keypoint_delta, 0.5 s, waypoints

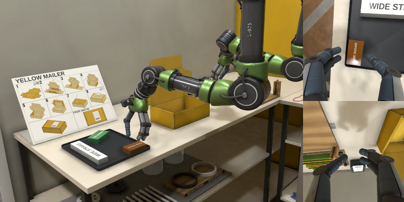R 335 340 1550, -28 91 32, -74 0 -67, 28, tips 0 -23 145, 12 22 146, -12 22 146. L -83 437 1060, -16 94 -29, -67 11 73, 59, tips 0 39 145, 12 -38 147, -12 -38 147. Base. Camera 1306, -1 28 96, 100 5 0

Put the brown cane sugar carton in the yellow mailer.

R500500500497500496503500502t500500500i500499500m500500500 L489535500507501513499508519t500496500i500503500m500503500 B500500500
